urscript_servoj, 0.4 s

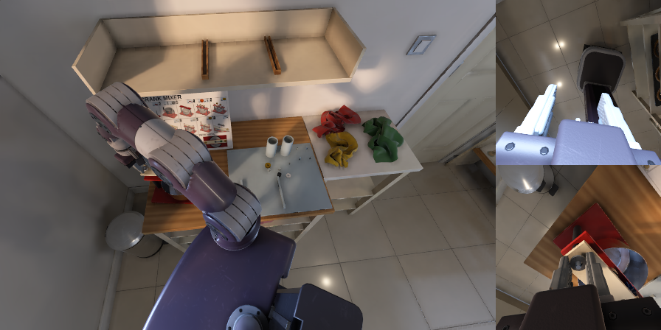R joints 12 49 14 77 0 40 -3, 526 -289 194, 0 0 -100, -15 -99 0, 23. L joints 17 -11 34 132 0 25 -17, 261 249 293, 0 0 -100, 0 -100 0, 60. Torso joints 836. Base. Head -67 58. Camera -30 -64 897, 21 -49 -85, -92 -40 0
servoj([0.2102, 0.8516, 0.2499, 1.3494, -0.0023, 0.6925, -0.0550]) # right
rq_move(193) # right
servoj([0.2975, -0.1977, 0.6009, 2.3030, 0.0019, 0.4361, -0.2993]) # left
rq_move(92) # left
set_torso([0.836])
set_base([0.000, 0.000, 0.0000])
set_head([-1.1608, 1.0130])

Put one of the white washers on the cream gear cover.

servoj([0.2096, 0.8640, 0.2558, 1.3452, -0.0024, 0.6775, -0.0544]) # right
rq_move(255) # right
set_base([0.000, 0.000, 0.0001])
set_head([-1.1589, 1.0123])
